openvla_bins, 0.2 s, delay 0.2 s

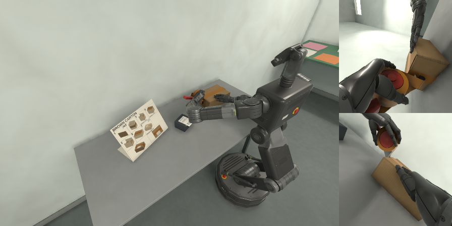R 498 -79 1560, -27 50 82, -71 -68 18, 30, tips 55 104 74, 27 144 96, 4 153 102, -18 145 97, -41 125 83. L 277 -141 1515, 8 -10 99, -70 70 13, 96, tips 19 7 124, 21 -100 126, 1 -109 123, -14 -108 121, -26 -103 102. Base. Camera 1876, -8 -74 -67

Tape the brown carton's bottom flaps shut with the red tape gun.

128 128 128 128 128 128 68 128 128 128 128 127 130 128 128 128 128 127 129 128 128 128 124 128 126 124 136 128 218 128 128 128 128 128 128 128 128 128 128 128 128 128 128 128 128 128 128
